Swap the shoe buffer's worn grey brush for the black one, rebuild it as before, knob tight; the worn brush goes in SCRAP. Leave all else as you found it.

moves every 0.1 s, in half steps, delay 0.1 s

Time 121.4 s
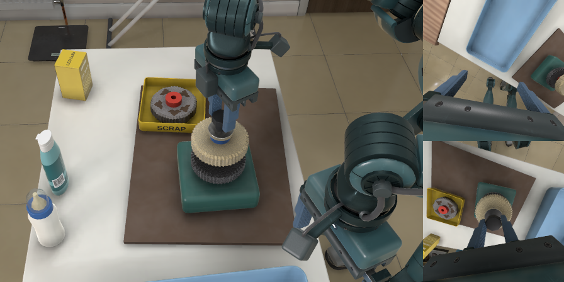C550 R511653388500600500551500414032e536614457 L540640317499600499459500591110e614600308

R500514500
R500500500
hold
hold
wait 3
R500502500500514500500
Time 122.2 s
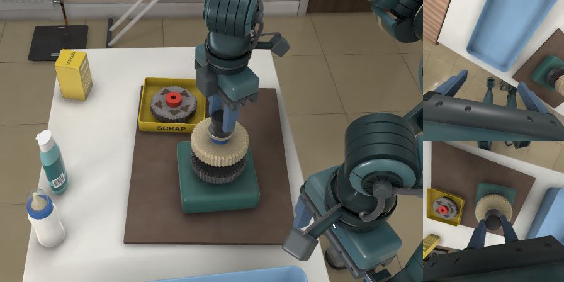C550 R511653388500600500551500414032e536614457 L541640317499600499459500591110e614600308

R500504500500532500500
R500504500500554500500
R499504501500572500500
R499504501500590500500
R499504501501602501500
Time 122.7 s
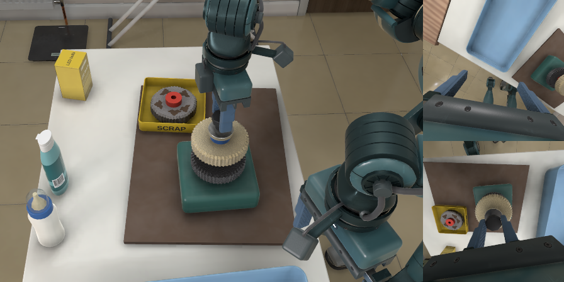C550 R511653388500600500518500402032e536613457 L541640317499600499459500591110e614600308

R499504501501608501500
R499504501501610501500e506484503
R499504501501612501500
R499504501501612501500
R499504501501610501500
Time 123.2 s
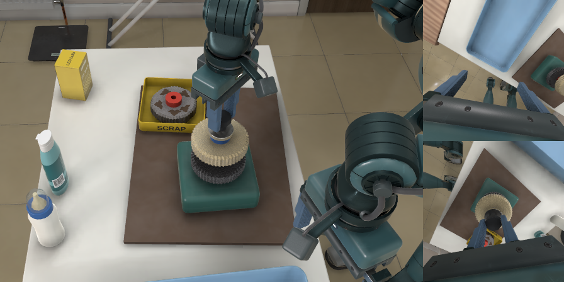C550 R511653388500600500429500430032e537610457 L541640317499600499459500591110e614599308

R499504501501610501500
R500504503501610501500
R500504503501610501500e507482498
R500504503501610501500
R500502503503612500500
